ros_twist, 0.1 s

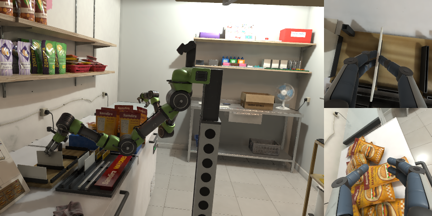R 451 -681 1104, 25 -74 -63, -90 6 -42, 42, tips 0 -30 146, 12 29 147, -12 29 147. L 767 352 955, 51 10 -85, 6 -99 -8, 0, tips 0 7 144, 12 -8 146, -12 -8 146. Base. Camera 14 1624 1477, 11 -98 -17, -99 -12 6

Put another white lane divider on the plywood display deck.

right_twist: {linear: {x: 0.000, y: 0.000, z: 0.000}, angular: {x: 0.00, y: 0.00, z: 0.00}}
right_gripper: {position: 0.042}
right_thumb: {thumb_x: 0.000, thumb_y: 0.000, thumb_z: 0.000}
right_index: {index_x: 0.000, index_y: 0.000, index_z: 0.000}
right_middle: {middle_x: 0.000, middle_y: 0.000, middle_z: 0.000}
left_twist: {linear: {x: -0.008, y: 0.003, z: -0.009}, angular: {x: -0.01, y: -0.08, z: 0.04}}
left_gripper: {position: 0.000}
left_thumb: {thumb_x: 0.000, thumb_y: 0.012, thumb_z: 0.011}
left_index: {index_x: 0.000, index_y: 0.000, index_z: 0.000}
left_middle: {middle_x: 0.000, middle_y: 0.000, middle_z: 0.000}
cmd_vel: {linear: {x: 0.000, y: 0.000}, angular: {z: 0.00}}
